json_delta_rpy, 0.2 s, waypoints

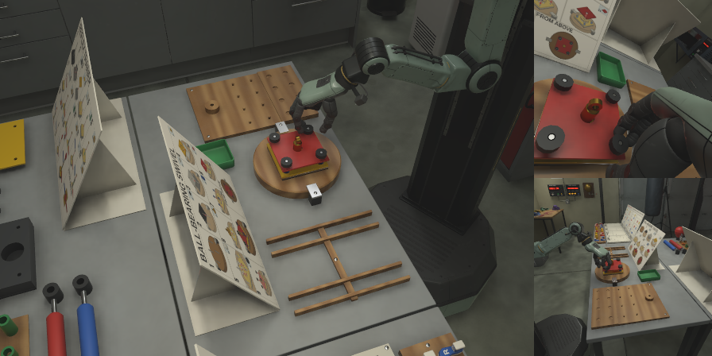R 407 -243 77, 1 0 -100, 51 -86 1, 39, tips 20 31 149, 33 90 151, 8 88 151, -13 49 80. Base. Camera 1275 382 1071, -49 -45 -75, -67 75 -2

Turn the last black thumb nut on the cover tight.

{"arm": {"position": {"x": -8.9, "y": -26.9, "z": -3.1}, "rotation": {"roll": 0.3, "pitch": 0.6, "yaw": -0.6}, "grip": 0.27, "thumb": {"thumb_x": -0.5, "thumb_y": -0.2, "thumb_z": -0.1}, "index": {"index_x": -2.8, "index_y": -8.7, "index_z": -1.2}, "middle": {"middle_x": 0.0, "middle_y": -10.0, "middle_z": -2.0}, "ring": {"ring_x": 0.0, "ring_y": 0.0, "ring_z": 0.1}}}
